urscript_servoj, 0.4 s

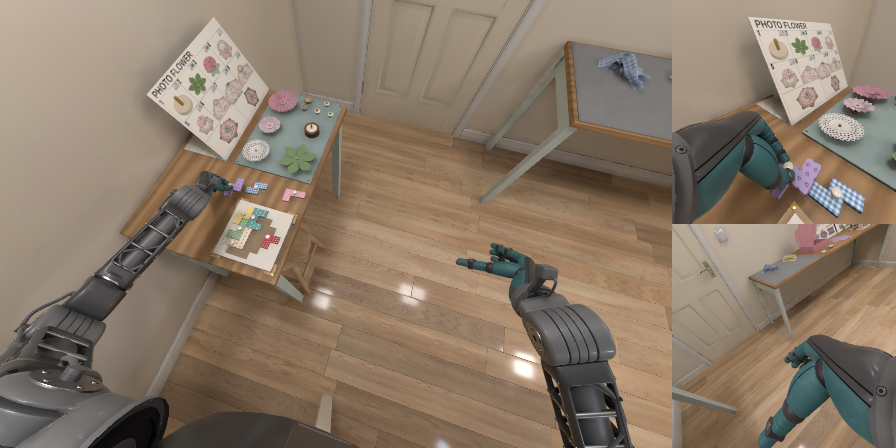R joints -10 43 -2 141 25 -79 107, 451 -247 1046, 40 60 -69, 60 -74 -30, 96, tips 15 -12 123, 21 106 124, 4 106 125, -13 107 122. L joints -7 49 -6 92 12 -43 96, 536 514 849, 46 -25 -85, -48 -88 -1, 4, tips 15 -33 125, 16 -59 126, 7 -44 67, -10 -41 59. Torso joints 596. Base. Camera 215 17 1576, 37 12 -92, 30 -95 0
servoj([-0.1805, 0.7592, -0.0319, 2.4603, 0.4337, -1.3803, 1.8590]) # right
rq_move(0) # right
set_thumb([0.015, -0.012, 0.123]) # right
set_index([0.021, 0.106, 0.124]) # right
set_middle([0.004, 0.106, 0.125]) # right
set_ring([-0.013, 0.107, 0.122]) # right
servoj([-0.1265, 0.8485, -0.1091, 1.6112, 0.2089, -0.7526, 1.6782]) # left
rq_move(245) # left
set_thumb([0.015, -0.033, 0.125]) # left
set_index([0.016, -0.059, 0.126]) # left
set_middle([0.007, -0.044, 0.067]) # left
set_ring([-0.010, -0.041, 0.059]) # left
set_torso([0.596])
set_base([0.000, 0.000, 0.0000])

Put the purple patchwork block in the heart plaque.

servoj([-0.1811, 0.7590, -0.0317, 2.4601, 0.4332, -1.3794, 1.8589]) # right
servoj([-0.1455, 0.6450, -0.0842, 1.7521, -0.1170, -1.0908, 1.9393]) # left
rq_move(255) # left
set_thumb([0.016, -0.040, 0.123]) # left
set_index([0.017, -0.052, 0.124]) # left
set_ring([-0.010, -0.041, 0.060]) # left
set_base([0.000, 0.000, 0.0001])
